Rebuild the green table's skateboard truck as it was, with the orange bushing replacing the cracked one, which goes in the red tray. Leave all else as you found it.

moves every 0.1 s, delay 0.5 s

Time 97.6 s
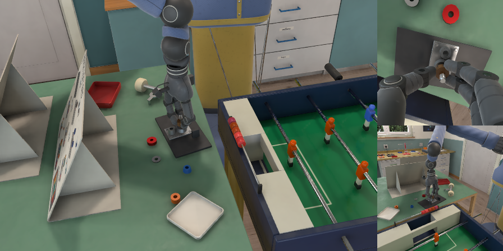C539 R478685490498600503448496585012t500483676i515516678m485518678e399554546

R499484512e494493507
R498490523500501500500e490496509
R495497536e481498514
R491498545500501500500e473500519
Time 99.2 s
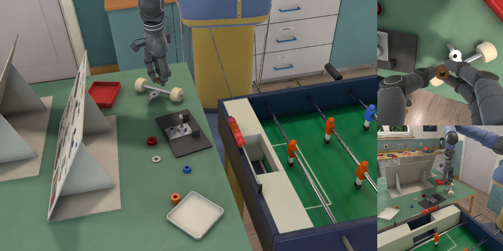C539 R456673536499600501453499588012t500483676i515516678m485518678e362551580

R449505510500502501500t500520491m500482493e471530551
R449505507500502501500e476528549
R453505503500502501500
R459505499
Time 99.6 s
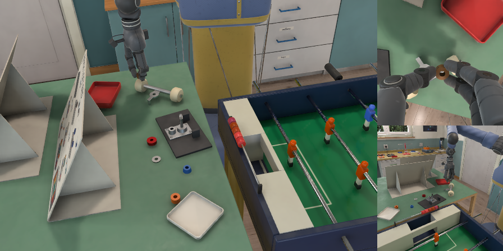C539 R437675547501600500456500590012t500483676i515516678m485518678e345560602

R469506498500501502500
R482505498
R492502498
hold
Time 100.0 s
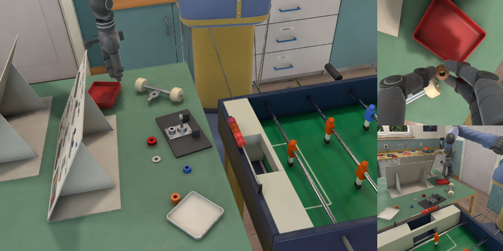C539 R415678551501600500459500591012t500483676i515516678m485518678e334572622

hold
hold
R502502497
R503507494
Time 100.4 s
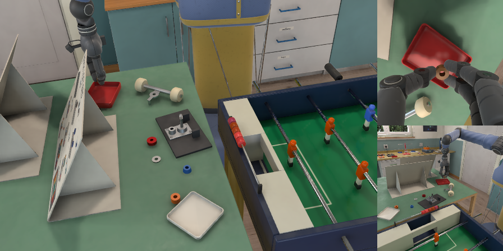C539 R403681550501600500460500592012t500483676i515516678m485518678e332577628

R503514492
R502519493e502502491
R502519496e500503495
R502515499e499504499
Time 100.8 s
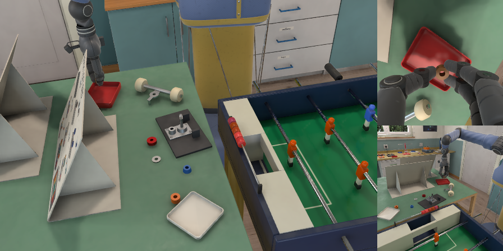C539 R403681550500600500460500592012t500483676i515516678m485518678e332577627

R501511501e498505502
R501507501
R501503501
hold
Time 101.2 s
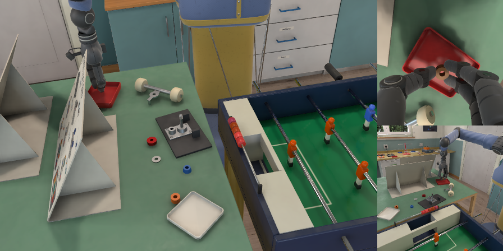C539 R403689546500600501460499592012t500483676i515516678m485518678e333577622

hold
hold
hold
hold
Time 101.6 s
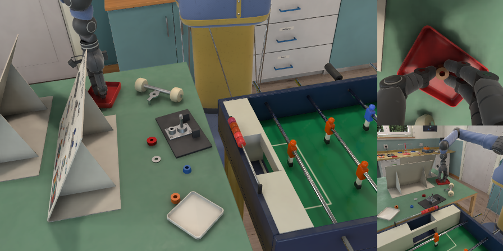C539 R404694546500600500460500592012t500483676i515516678m485518678e334578622

R501499500
R501500500
R501501501
R501501501
R501498501
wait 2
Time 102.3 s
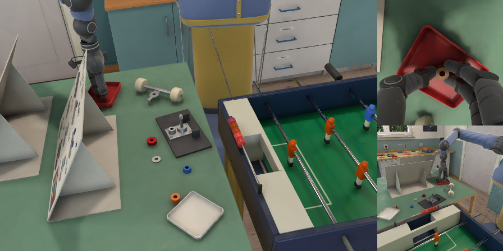C539 R404694546500600500460500592012t500483676i515516678m485518678e334578621

R501499501
hold
hold
Rt500493500i500508500m500508500
Rt500489499i500507498m500508499
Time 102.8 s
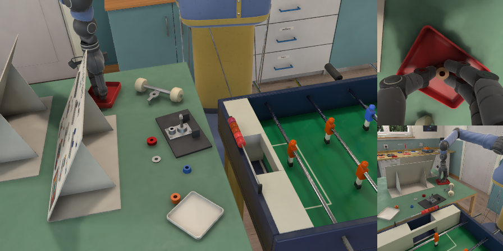C539 R404694546500600500460500592012t500483676i515516678m485518678e334578622

hold
Rt500493500i500509499m500506500
Rt500501501i500512502m500501501
Rt500503501i500513502m500499501
Rt500504501i500511502
Rm500496501
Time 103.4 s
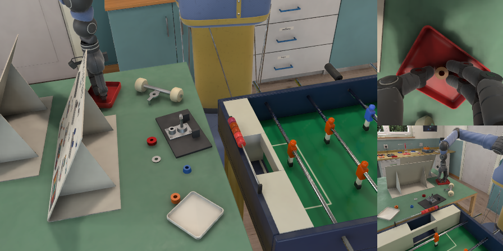C539 R404694546500600500460500592027t500474675i515522676m485525677e334578622

Ri500506500m500496501
Ri500507500m500497500
Ri500503500
Ri500499500m500501499
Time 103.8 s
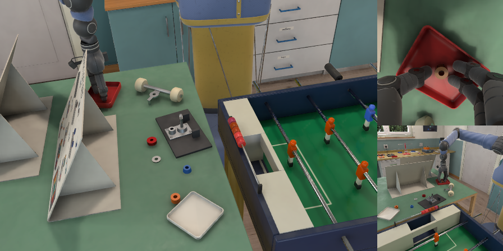C539 R404694546500600500460500592033t500475676i515535678m485526678e334578622

Ri500496500m500504499
R501498501t500499500m500502500
R501492501i500488500
R501484501i500488500
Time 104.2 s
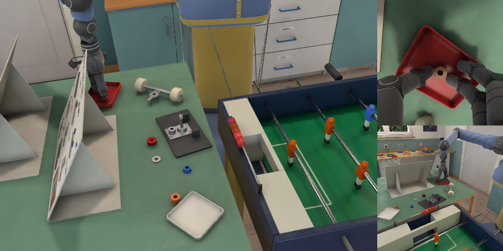C539 R404694546500600500460500592034t500476677i515542678m485522678e334578621

R502478501t500499500i500488500
R506476500500501500500t500506498i500498499m500495499
R516479497500503500500t500499500i500496500m500499500
R528482493500504500500m500501500e509482479
R539484488500505500500t500497501e515475467
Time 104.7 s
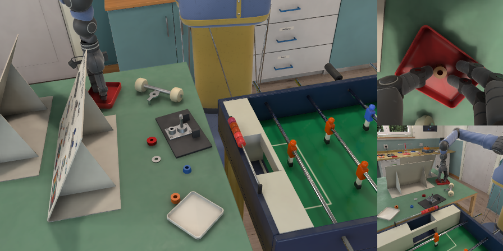C539 R404692546500600500460500592032t500475677i515534678m485524678e333577622

R546485484500506500500
R548488482500506500500
R548489480500507499500
R546490477500507499500e528482456
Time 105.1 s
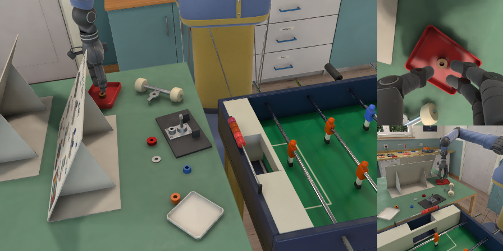C539 R408683545500600500462500593025t500477676i515526678m485522678e336572618

R545491474500507499500e531481457
R544491471500508499500e532485458
R542492469500508499500e531490461
R540493466499508499500e532492463
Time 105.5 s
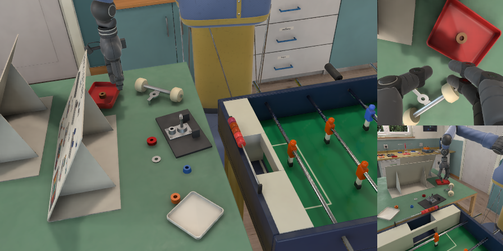C539 R427678538499600500471500596027t500475677i515524678m485524678e347561598

R538494465499508499500
R535494463499508499500
R532494460499508500500
R529495458500508500500e533498470
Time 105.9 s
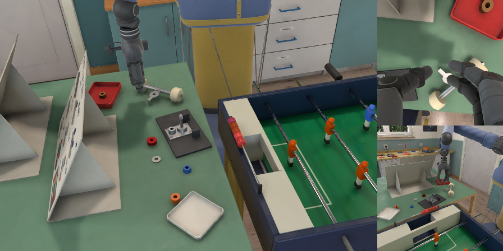C539 R447675526499600501482499598027t500475677i515524678m485524678e362553578

R527496456499508500500e533499472
R524497454499508500500e532503473
R521498453499508500500e531504475
R516498452499508500500e530506477
